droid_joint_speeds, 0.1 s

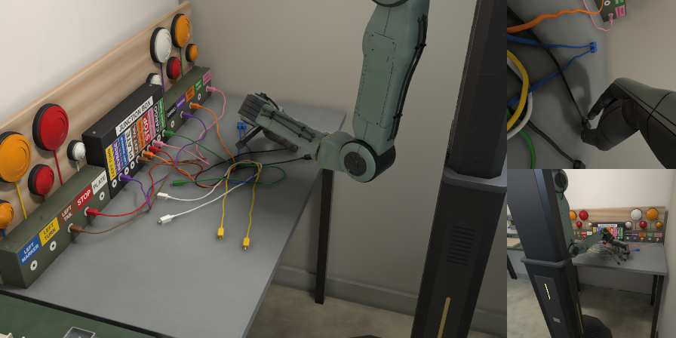R joints 22 -2 98 -51 -83 22, 377 -313 20, -54 -35 -77, 54 -84 0, 10, tips 19 35 149, 21 77 151, 8 52 89, -13 48 80. Torso joints 761. Base. Camera -56 1116 880, 30 -79 -54, -94 -35 -1

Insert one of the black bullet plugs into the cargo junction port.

[0.00, 0.00, 0.00, 0.00, 0.00, 0.00, 0.95, 0.004, 0.029, 0.001, 0.001, -0.038, 0.000, 0.000, 0.000, 0.000, 0.000, 0.000, 0.000, 0.000, 0.000, 0.000, 0.00]
